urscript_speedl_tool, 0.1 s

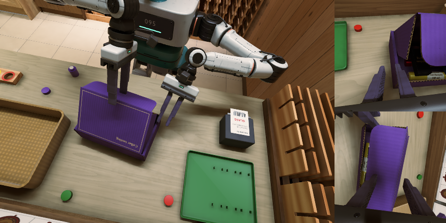R -122 488 318, -14 90 -41, -28 -44 -85, 65. L 35 607 288, -36 72 -59, -93 -21 31, 25. Base. Camera 1555, 7 88 47, 100 -8 0

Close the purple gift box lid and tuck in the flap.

speedl(in_tool([-0.006, -0.056, 0.062, -0.08, -0.01, -0.01]), a=5) # right
rq_move(125) # right
speedl(in_tool([0.000, 0.000, 0.000, 0.00, 0.00, 0.00]), a=5) # left
rq_move(205) # left
set_base([0.000, 0.000, 0.00])
